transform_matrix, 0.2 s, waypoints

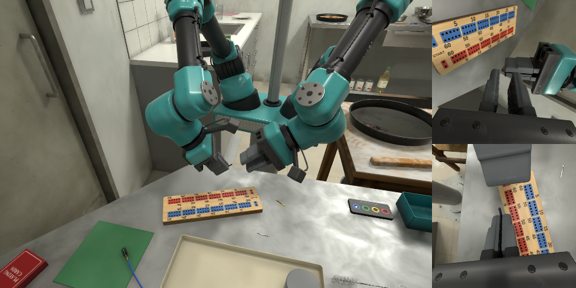R 632 2 98, -24 51 -82, 90 43 1, 1. L 618 70 128, 33 -74 -59, 15 -57 81, 16. Camera 1060 182 503, -74 -33 -58, -40 92 -1
right matrix: -0.357 0.903 -0.239 0.632 0.742 0.430 0.515 0.002 0.568 0.006 -0.823 0.098; gripper: 0.001
left matrix: 0.933 0.155 0.326 0.618 0.354 -0.569 -0.743 0.070 0.070 0.808 -0.585 0.128; gripper: 0.016

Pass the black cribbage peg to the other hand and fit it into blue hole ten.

right matrix: -0.358 0.903 -0.239 0.632 0.742 0.430 0.514 0.002 0.567 0.006 -0.824 0.098; gripper: 0.000
left matrix: 0.908 0.235 0.348 0.617 0.420 -0.525 -0.740 0.059 0.009 0.818 -0.575 0.126
